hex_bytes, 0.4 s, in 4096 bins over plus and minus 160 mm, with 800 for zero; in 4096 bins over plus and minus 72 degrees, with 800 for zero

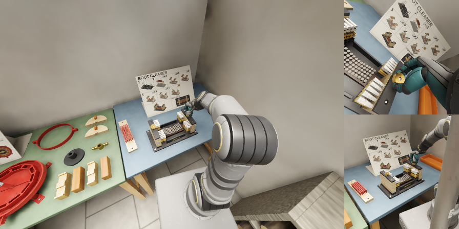R 102 520 483, 1 100 -2, -36 2 93, 23, tips 12 21 104, 21 56 106, 6 57 105. Base. Camera 658, 0 74 68, 100 0 0

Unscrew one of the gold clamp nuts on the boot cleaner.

8028007FA7FD7F9304E688008008008008008008008008007FC802801
